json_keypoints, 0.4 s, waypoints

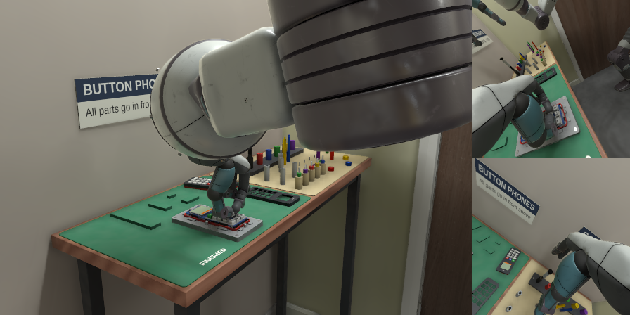R 711 -82 1058, 0 0 -100, 100 0 0, 119, tips 21 -14 152, 30 130 154, 6 130 155. L 632 252 831, 0 0 -100, -1 100 0, 0, tips 24 -44 134, 27 -71 136, 9 -55 79. Camera 254 901 1146, 47 -84 -25, -87 -49 -1
{"right": {"points": [711.1, -81.9, 1178.4, 641.6, -81.9, 1058.4, 780.6, -81.9, 1058.4], "thumb": [21.3, -13.5, 151.9], "index": [30.0, 129.6, 153.6], "middle": [5.7, 130.3, 154.5]}, "left": {"points": [632.1, 252.4, 950.9, 632.3, 262.2, 830.9, 632.5, 242.2, 830.9], "thumb": [24.0, -44.3, 133.8], "index": [26.9, -71.3, 135.7], "middle": [9.0, -55.0, 79.3]}}

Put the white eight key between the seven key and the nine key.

{"right": {"points": [711.2, -81.8, 1178.4, 641.7, -81.8, 1058.5, 780.7, -81.8, 1058.4]}, "left": {"points": [631.4, 252.7, 946.4, 631.7, 262.4, 826.4, 631.9, 242.4, 826.4], "thumb": [24.8, -49.6, 130.4], "index": [27.5, -66.2, 133.6], "middle": [9.0, -55.1, 79.2]}}
